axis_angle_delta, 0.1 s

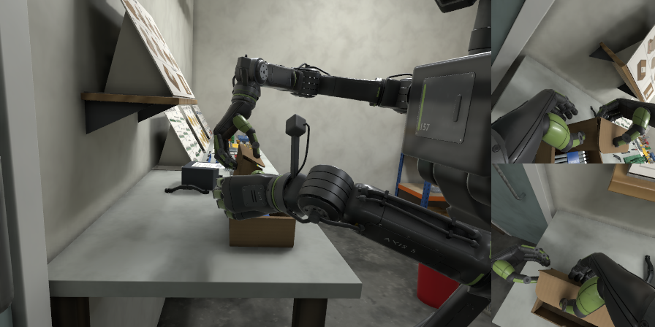R 551 2 1022, -40 42 -81, 90 0 -44, 40, tips 17 14 125, 21 67 125, 4 71 125, -13 72 122, -27 68 109. L 559 89 992, 2 -99 -14, -98 -5 20, 33, tips 16 -20 125, 21 -68 125, 4 -68 125, -13 -69 122, -27 -71 109. Base. Camera 592 681 1144, -7 -98 -19, -100 6 5

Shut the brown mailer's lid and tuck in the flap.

right position: -0.1 0.0 -0.3; rotation: -0.48 0.71 -0.52 0.4; gripper: 2.5; thumb: 0.0 0.9 -0.1; index: 0.0 0.0 0.0; middle: 0.0 -0.1 -0.1; ring: 0.0 -0.2 0.0; little: 0.0 -0.1 0.0
left position: -0.3 3.8 0.0; rotation: 0.91 -0.35 -0.22 1.2; gripper: 2.3; thumb: 0.0 -0.7 -0.1; index: 0.0 0.2 0.0; middle: 0.0 0.1 0.0; ring: 0.0 0.0 0.0; little: 0.0 0.0 0.1
base: 0.0 0.0 0.0
